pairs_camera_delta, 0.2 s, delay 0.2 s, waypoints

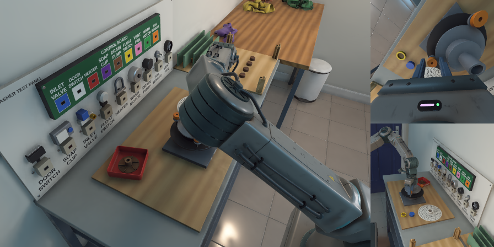R 96 -34 860, -4 72 69, -92 24 -30, 35. Base. Camera 1527, 4 -72 -69

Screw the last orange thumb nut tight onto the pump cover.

position x=+2 y=+2 z=+1 rotation rx=+2.0 ry=-37.9 rz=-36.1 | base forward=+0 left=+0 turn_left=+0.0
